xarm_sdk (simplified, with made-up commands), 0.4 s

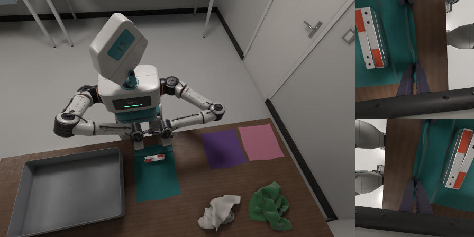R 311 3 813, 0 1 -100, 100 1 0, 7. L 316 156 813, 0 0 -100, -100 0 0, 7. Base. Camera 748 82 1888, -49 16 -86, 20 98 6
right.set_servo_cartesian([311.3, 2.9, 813.3, -180.0, -0.3, 90.3])
right.set_gripper_position(47)
left.set_servo_cartesian([316.4, 155.9, 813.2, 179.8, -0.2, -90.2])
left.set_gripper_position(49)
base.move(0.0, 0.0, 0.0)

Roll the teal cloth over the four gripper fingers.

right.set_servo_cartesian([313.5, 2.0, 814.3, -180.0, -0.1, 90.3])
right.set_gripper_position(53)
left.set_servo_cartesian([317.6, 156.6, 813.7, 179.8, -0.1, -90.2])
left.set_gripper_position(46)
base.move(-0.1, 0.0, 0.0)
